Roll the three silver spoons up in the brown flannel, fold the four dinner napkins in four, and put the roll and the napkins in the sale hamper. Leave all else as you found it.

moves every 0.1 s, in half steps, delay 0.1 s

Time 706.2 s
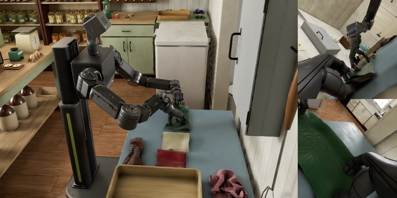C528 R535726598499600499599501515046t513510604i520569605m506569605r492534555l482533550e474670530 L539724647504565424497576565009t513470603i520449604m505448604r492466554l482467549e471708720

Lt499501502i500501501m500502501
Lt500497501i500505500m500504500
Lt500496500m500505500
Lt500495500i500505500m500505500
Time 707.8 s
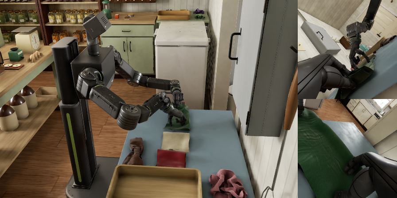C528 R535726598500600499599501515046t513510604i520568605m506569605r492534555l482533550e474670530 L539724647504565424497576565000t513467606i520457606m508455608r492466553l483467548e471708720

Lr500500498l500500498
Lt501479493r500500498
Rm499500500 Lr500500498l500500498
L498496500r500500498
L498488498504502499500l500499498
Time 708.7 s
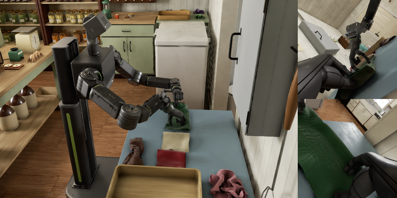C528 R535726598499600499599501515046t513510604i520568605m505569605r492534555l482533550e474670530 L539721647503568427498573568000t513468606i523459605m508455608r492465548l482466543e471707721

L497460492514506500500l500499500
L496460488514506500500r500499499
Rm501500500 L498460482514506500500
L497460474516504500500
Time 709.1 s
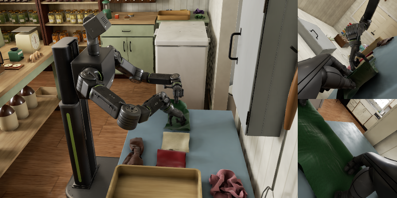C528 R535726598499600499599501515046t513510604i520569605m505569605r492534555l482533550e474670530 L539716646501573432500568573000t513468606i523459605m508455608r491464547l482465543e474704724

R498496498 L496460466516504500500
R498492498 L495462462518504500500
R498484498502498500500 L495466458518504500500
R499474496502496500500 L495468458520504499500
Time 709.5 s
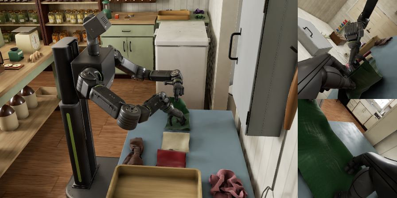C528 R535726598499600499599501515046t513510604i520569605m506569605r492534555l482533550e474670530 L538710641499579438502562579000t513468606i523459605m508455608r492464547l482465543e478700724

R499466494m499500500 L494470456520504499500e541468487
R499462492502494500500 L492472455522504499500
R498462484500492500500i500499500 L492476455522504499500
R498464472502492498500 L494480452522504499500
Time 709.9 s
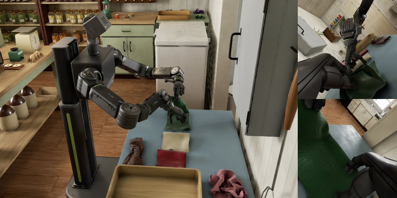C528 R535721597499600500599500517046t513510604i520569605m505569605r492534555l482533550e473668528 L538706635498585448503552585000t513468606i523459605m508455608r492464547l482465543e484696722

R498464452502490498500m500499500 L494484452522504497500
R495464432501488496500 L494486450524504497500
R495462414501486496500t500501500e443464447 L492488451524504497500
R493464402501486494500 L491490449526504499500
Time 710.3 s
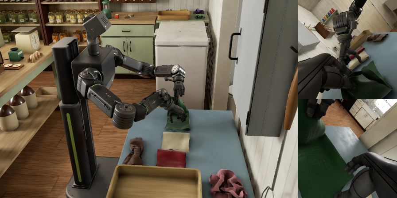C528 R535716590501600501597499523045t513510604i520568605m505568605r492534555l482533550e469665524 L537704628497591458506542591000t513468606i523459605m508455608r492464547l482465543e490692718

R493468402501486494500 L491492447526502499500
R494472408501486494500 L491494447526502499500
R496476420501488496500 L493498446526500497500
R497480434501490496500 L493502446526500497500
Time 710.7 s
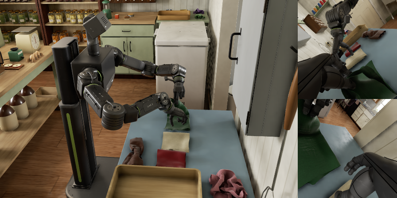C528 R534711576503600502595496530045t513511604i520568605m505568605r492534555l482533550e458660515 L536704620497596471507529595000t513468606i523459605m508455608r492464547l482465543e496688711

R499484446499492496500 L493508446526500497500
R500486454499492496500 L493514444524500497500
R501488458500492498500 L491520447524500497500
R499488460502492498500 L491524449524500499500e523476443
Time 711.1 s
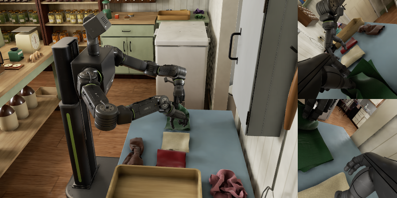C528 R534709567505600502594494534045t513511604i520568605m505568605r492534555l482533550e452658512 L535705612499599484508516598000t513468606i523459605m508455608r492464547l482465543e501684703

R499490462502492498500 L492524453524500499500e525464446
R499490464 L493524459526500499500e525458446
R500490468500494498500 L493524461530500496500e523456445
R500492472500494498500 L495524464532500496500e522452439
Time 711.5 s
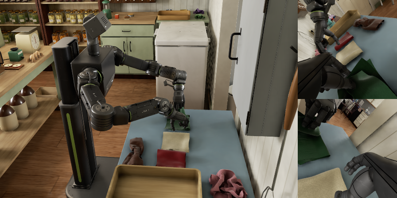C528 R534708561506600504592493538045t513511604i520568605m505568605r492534555l482533550e448657510 L534709605499600498508503600000t513468606i523459605m508455608r492464547l482465543e504680694

R499492476500494498500 L496524466534500496500e520448437
R499494480 L496524468532500496500e518446435
R500494484500496498500 L494522472528500496500e513450442
R498496488 L495518478524500497500e509456446
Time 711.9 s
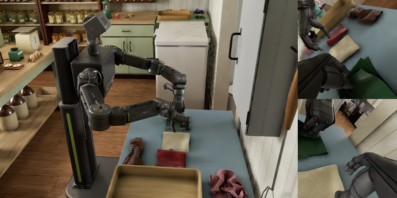C528 R534707557507600504591492541045t513511604i520568605m505568605r492534555l482533550e446656509 L534713600501599515508485599000t513468606i523459605m508455608r492464547l482465543e507673685

R499496494 L496512486518500498500i495508497
hold
hold
Li496509496
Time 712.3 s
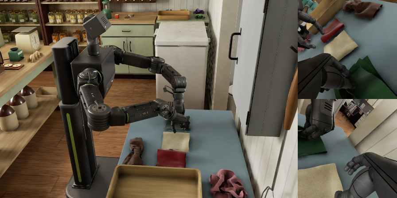C528 R535707555507600504591492541045t513511604i520568605m505568605r492534555l482533550e445656509 L534715598502597524508476597000t512468606i521458606m508455608r492464547l482465543e509667679

hold
hold
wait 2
L499500504
hold
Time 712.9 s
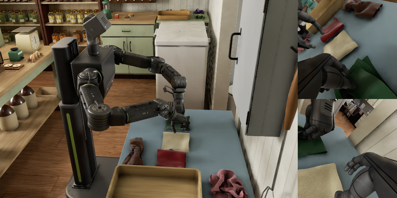C528 R535707555507600504591492541045t513511604i520568605m505568605r492534555l482533550e445656509 L534715598502597524508476597000t512467606i521457606m508455608r492464547l482465543e509667678

hold
hold
hold
L497504496504500499500
L497512490510498499500e500488468
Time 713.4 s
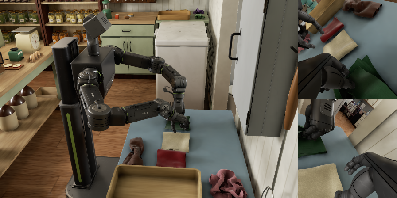C528 R535707555507600504591492541045t513511604i520568605m505568605r492534555l482533550e445656509 L534716598502597524508476597000t512467606i521457606m508455608r492464547l482465543e509667678

L496520482516498500500e496482454
L495524480518498500500e495480446
L495524480518500500500e492482442
L496520484518500498500e491484447
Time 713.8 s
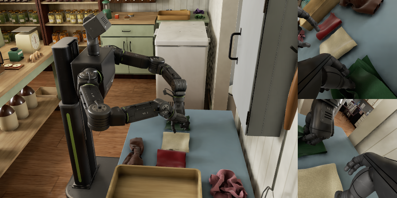C528 R535707555507600504591492541045t513511604i520568605m505568605r492534555l482533550e445656509 L533719596502595532507468595000t512467606i521457606m508455608r492464547l482465543e508665673

L494518487516500498500e491484449
L494516489516500498500e490488451
L495512491514500498500e489490461
L497508492
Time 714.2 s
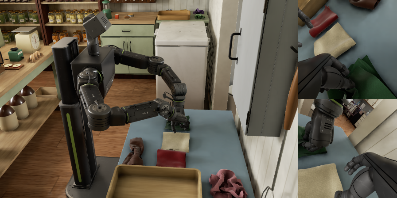C528 R535707555507600504591492541045t513511604i520568605m505568605r492534555l482533550e445656509 L533722594502592540507460591000t512467606i521457606m508455608r492464547l482465543e507662666

L497504496506500499500
L498502500
hold
hold
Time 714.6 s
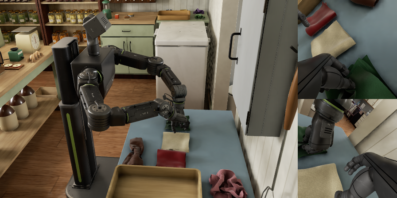C528 R535706555507600504591492541045t513511604i520568605m505568605r492534555l482533550e445656509 L533723593503590543507457590000t512467606i521457606m508455608r492464547l482465543e506662662

L496500501496500499500i497510496
L496500501492500499500t501484495i498508497m497510495r500500501l500500501
L496502499486500500500t501494497i499500499m497502496r500502505l501502503
L496502499480498501500t500495498i499501499m498504497l501502504
L496502497476498501500t500501498i499495500m498498497r500501507l501502506
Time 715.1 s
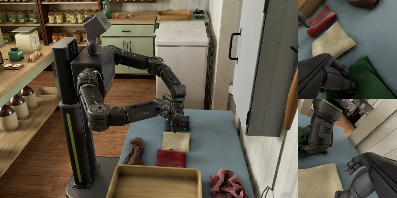C528 R535706555507600504591492541045t513511604i520568605m505568605r492534555l482533550e445656509 L533723592503592539507460592000t512467606i521456606m507454607r492466550l482466545e507662663

L494502497476498499500t501499498i499499499m498501498
L496500499474498499500t501504498i498493499m498495498
L496500499474496501500t501503499i499498500m499497499r500500501l500500501
L496500499472496502500t501508499i500493500m500492500
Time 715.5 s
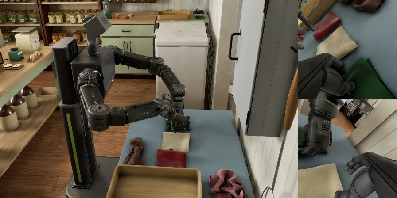C528 R535707555507600504591492541045t513511604i520568605m505568605r492534555l482533550e445656509 L532724591503596527506473596004t512469604i520452605m505452604r492466555l482467550e508665669

L498500498472496502500t500505501i501497501m500496501
L497500496472496502500t500509501i500492500m501492501
L497500496474494501500i500493500
L497500494478494501500m500495500
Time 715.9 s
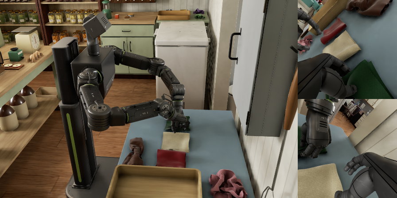C528 R535707555507600504591492541045t513511604i520568605m505568605r492534555l482533550e445656509 L532724590501599513504487599019t513477604i520445605m505445605r492466555l482467550e508668675

L497500490480494501500m500498500
L496498486484494500500
L496498484486494500500
L494498483486494500500
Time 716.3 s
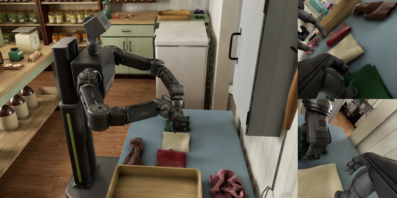C528 R535707555507600504591492541045t513511604i520568605m505568605r492534555l482533550e445656509 L532724588501600503501497600026t513480604i520441605m505442605r492466555l482467550e508671679

L494500483488494500500
L496498484490494499500e498504498
L497498490492492499500
L497490494492492499500
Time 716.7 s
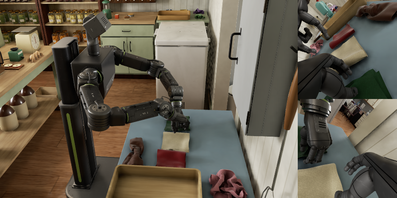C528 R535707555507600504591492541045t513511604i520568605m505568605r492534555l482533550e445656509 L531724585501600497497503600026t513480604i520441605m505442605r492466555l482467550e507673679

L500482500492492499500
L500468502494492499500
L503458504496492501500
L503452506496492501500
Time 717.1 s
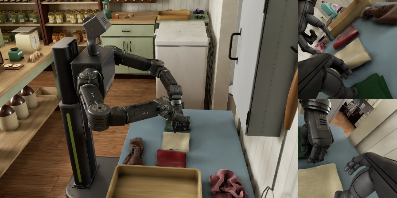C528 R535707555507600504591492541045t513511604i520568605m505568605r492534555l482533550e445656509 L531722584501600494493506600026t513480604i520441605m505442605r492466555l482467550e507672680

L505454505496490501500
L508460511496488499500
L513466519496488499500
L518472530496486499500
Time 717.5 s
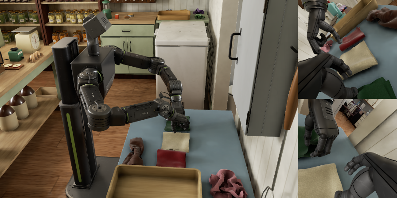C528 R535707555507600504591492541045t513511604i520568605m505568605r492534555l482533550e445656509 L532715585502600492488508599026t513480604i520441605m505442605r492466555l482467550e508669682

L526476541494484499500e503486540
L531478550494482499500
L534480556494480499500
L534482558496480499500
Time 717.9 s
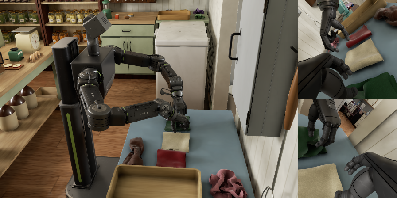C528 R535706555507600504591492541045t513511604i520568605m505568605r492534555l482533550e445656509 L536711591503599489480511597026t513480604i520441605m505442605r492466555l482467550e509667688

L532484556496482501500
L529488551498486500500
L522492542498488500500
L514494528
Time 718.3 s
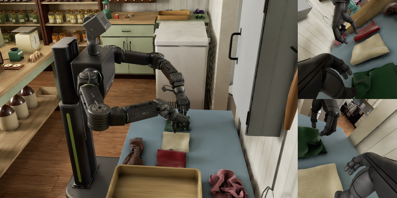C528 R535706555507600504591492541045t513511604i520568605m505568605r492534555l482533550e445656509 L541709599504599488471513595026t513480604i520441605m505442605r492466555l482467550e508666696

hold
hold
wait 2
L492500503500496500500t500499500i500501500m500501500
L486502502500490500500t500498500i500502500m500502500
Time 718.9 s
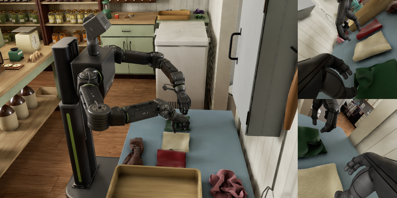C528 R535707555507600504591492541045t513511604i520568605m505568605r492534555l482533550e445656509 L543709601505599487468513594026t513480604i520441605m505442605r492466555l482467550e508666699

L478506503500484500500t500495499
L474510503500480500500t500498500i500502500m500502500
L470512504498476500500t500497500
L470514504498474500500t500493499i500503499m500503499r500500498l500500498
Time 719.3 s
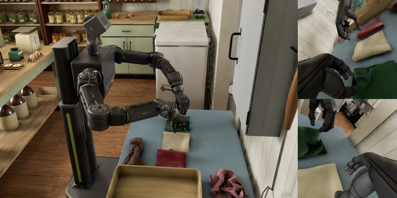C528 R535707555507600504591492541045t513511604i520568605m505568605r492534555l482533550e445656509 L541710601505599488462513592021t513477604i520443605m505444605r492466555l482467550e508666699

L470516504498474500500t499500500i500501500m500501500r500501500l500500501e496514503
L472518504500474500500t500496499i500503499m500503499r500500499l500500499
L476518503500474500500t500502501i500500501m500501501r500500501l500500501
L482518502500476500500t500499500i500499500m500501500
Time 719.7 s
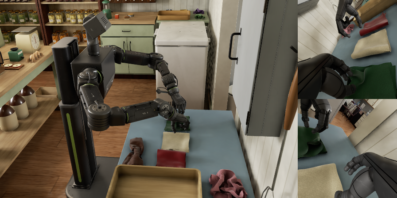C528 R535706555507600504591492541045t513511604i520568605m505568605r492534555l482533550e445656509 L537712602507599488450514586016t512474604i520445605m505446605r492467555l482467550e507669701

L488520502498478498500t501495499i500502500m500502500r500500499l500500499
L492522501498480498500t500499500i500501500m500501500r500500501l501500500
L496526503498480498500t500502500i500502500m500500501
L499530504498480498500m500499500r500500501l500500501
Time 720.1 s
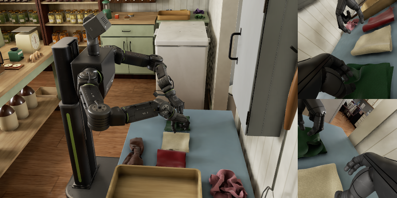C528 R535707555507600504591492541045t513511604i520568605m505568605r492534555l482533550e445656509 L535715602509599489440514579011t513471604i520447605m505448605r492466555l482467549e506672700

L499532504498482498500t500502501
L499532504500484498500t500501500i500499500m500501499
L499526504500488498500t500496499i500502499m500503499r500500499l500500499
L499522504500490500500t500499500i500501500m500500501r499500500l501500500
